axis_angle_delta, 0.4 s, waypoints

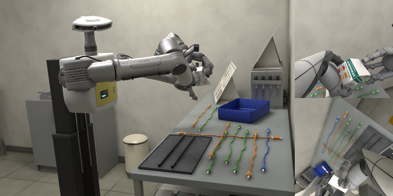R 626 -119 367, 6 100 -8, 12 -8 -99, 63, tips 15 28 134, 25 64 135, 5 150 123, -11 65 131. L 620 -39 352, 20 -47 -86, -98 -9 -18, 63, tips 12 -10 134, 26 -89 136, 8 -89 135, -11 -46 60. Base. Camera 945 -1412 563, -38 90 -21, 92 37 -7

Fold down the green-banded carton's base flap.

right position: 0.1 1.3 -1.4; rotation: 0.99 0.02 0.13 5.8; gripper: 6.2; thumb: 0.0 0.0 0.0; index: 0.1 0.0 0.1; middle: 0.0 0.0 0.0; ring: 0.0 0.0 0.0
left position: 0.0 0.1 0.0; gripper: 4.8; thumb: -0.8 -1.8 -0.2; index: -0.1 0.8 -0.1; middle: 0.0 0.9 -0.2; ring: 0.0 0.0 0.0
base: 0.0 0.0 0.0
